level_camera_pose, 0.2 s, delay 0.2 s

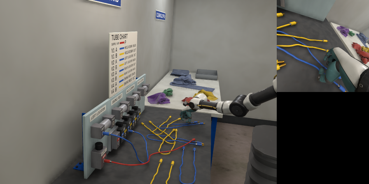R 351 649 1603, -5 100 -2, -43 0 90, 18, tips 17 24 106, 17 70 107, 6 44 74, -10 40 66, -22 39 59. Base. Camera 1510, 1 26 96, 100 -3 0
R588662651495600498457500590018t500500500i500500500m500500500r500500500l500500500 B500500500

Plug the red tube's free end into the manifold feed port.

R588659651495600497457500590018i500501500m500500499
